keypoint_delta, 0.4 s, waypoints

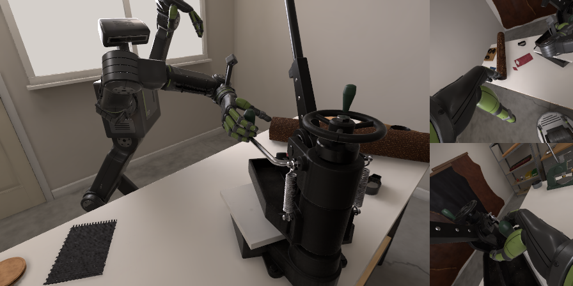R 106 232 565, 79 33 -52, -55 0 -83, 70, tips 15 3 124, 21 90 125, 4 87 126, -12 98 119, -22 86 109. L -116 32 980, 0 100 0, -100 0 6, 96, tips 15 12 123, 21 -106 124, 4 -106 125, -13 -107 122, -28 -104 102. Camera 555, -2 45 89, 100 4 0

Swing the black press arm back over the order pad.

R490500499501498500501499500t500500500i500500500m500502500r500493502l494506499 L498500498500500500500499500
